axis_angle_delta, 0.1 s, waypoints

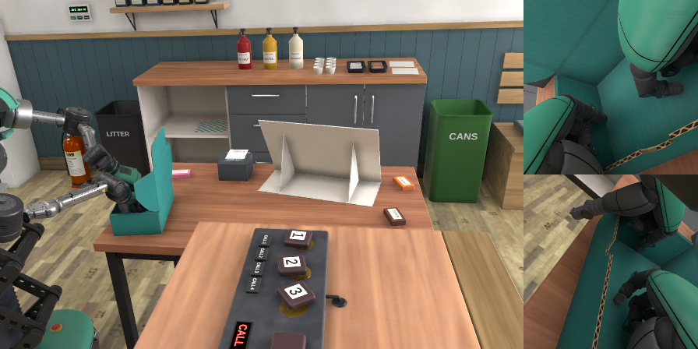R 501 -16 11, 1 1 -100, 29 96 1, 42, tips 15 10 117, 15 90 119, 6 43 74, -10 40 66, -21 39 60. L 486 118 33, -10 30 -95, -99 -10 7, 71, tips 15 12 123, 15 -105 124, 6 -44 74, -10 -41 67, -21 -39 60. Base. Camera 831 -1430 814, 7 90 -43, 99 -10 -5

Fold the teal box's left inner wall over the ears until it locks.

right position: -0.2 -0.5 -1.8; rotation: -0.78 0.60 -0.17 1.6; gripper: 4.2; thumb: 0.1 -0.5 0.1; index: 0.0 -0.7 0.1; middle: 0.0 0.0 -0.1; ring: 0.0 0.0 0.0; little: 0.0 0.1 0.0
left position: 1.1 1.0 3.3; rotation: -0.61 0.60 -0.51 9.1; gripper: 7.2; thumb: -0.1 0.1 0.0; index: 0.0 -0.1 0.0; middle: 0.0 0.0 0.1; ring: 0.0 -0.1 0.2; little: 0.0 0.0 0.0
base: 0.0 0.0 0.1
